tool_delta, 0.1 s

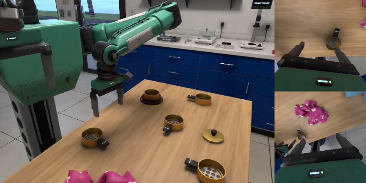R -233 169 358, 0 100 0, -66 0 -75, 110. L -107 375 648, -1 100 1, -66 0 -75, 110. Base. Camera 497, 0 43 90, 100 0 0

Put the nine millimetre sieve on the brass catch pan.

L490542531499500500500 B500500500
